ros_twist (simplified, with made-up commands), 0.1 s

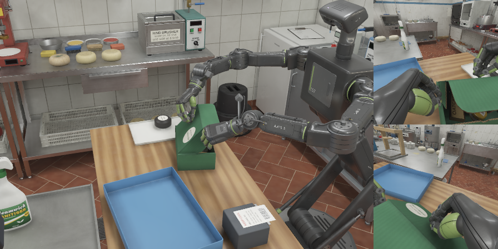R 649 -94 1028, -5 50 -87, 99 14 3, 0, tips 15 43 123, 21 52 126, 5 52 125, -12 51 122, -27 53 109. L 618 59 1022, 6 -60 -80, -100 2 -9, 0, tips 15 -42 123, 21 -53 124, 4 -49 125, -13 -48 122, -28 -50 109. Base. Camera 1040 1215 1786, -24 -83 -50, -96 27 1

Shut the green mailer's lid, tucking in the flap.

right_twist: {linear: {x: -0.001, y: 0.005, z: -0.005}, angular: {x: -0.03, y: 0.03, z: -0.01}}
right_gripper: {position: 0.000}
right_thumb: {thumb_x: 0.000, thumb_y: 0.000, thumb_z: 0.000}
right_index: {index_x: 0.000, index_y: 0.000, index_z: 0.000}
right_middle: {middle_x: 0.000, middle_y: 0.000, middle_z: 0.000}
right_ring: {ring_x: 0.000, ring_y: 0.000, ring_z: 0.000}
right_little: {little_x: 0.000, little_y: 0.000, little_z: 0.000}
left_twist: {linear: {x: -0.094, y: 0.062, z: -0.002}, angular: {x: 0.22, y: -0.45, z: 0.09}}
left_gripper: {position: 0.002}
left_thumb: {thumb_x: 0.000, thumb_y: 0.059, thumb_z: 0.008}
left_index: {index_x: 0.001, index_y: -0.054, index_z: 0.008}
left_middle: {middle_x: 0.000, middle_y: -0.042, middle_z: 0.006}
left_ring: {ring_x: 0.000, ring_y: -0.065, ring_z: 0.005}
left_little: {little_x: -0.005, little_y: -0.045, little_z: 0.005}
cmd_vel: {linear: {x: 0.000, y: 0.000}, angular: {z: 0.00}}
